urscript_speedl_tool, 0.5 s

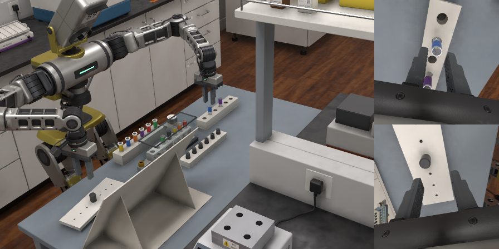R -403 945 1320, 0 100 0, -88 0 48, 40. L 27 965 1817, 0 100 0, -80 0 61, 26. Base. Camera 1071, -3 51 86, 100 7 0

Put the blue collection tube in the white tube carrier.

speedl(in_tool([0.000, 0.000, 0.000, 0.00, 0.00, 0.00]), a=5) # right
rq_move(163) # right
speedl(in_tool([0.000, 0.000, 0.059, 0.00, 0.00, 0.00]), a=5) # left
rq_move(195) # left
set_base([0.000, 0.000, 0.000])
